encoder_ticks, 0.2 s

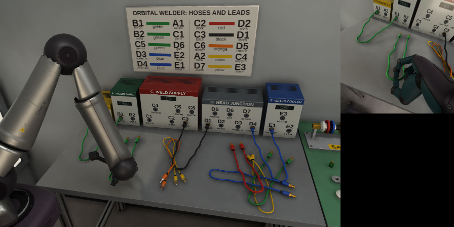R joints 37 47 -20 124 92 56 -126, 359 -163 28, 1 41 -91, 100 -1 0, 0, tips 19 35 107, 24 50 108, 7 45 62, -10 43 56, -22 42 51. Torso joints 687. Base. Camera -316 -541 761, 83 19 -53, 20 -98 -5
2465,2577,1820,3456,3095,2691,611,0,19,35,107,24,50,108,7,45,62,-10,43,56,-22,42,51,687,0,0,2048

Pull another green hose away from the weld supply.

2487,2637,1833,3447,3132,2696,548,0,18,43,103,21,44,104,7,45,62,-10,43,55,-22,42,51,687,0,0,2048
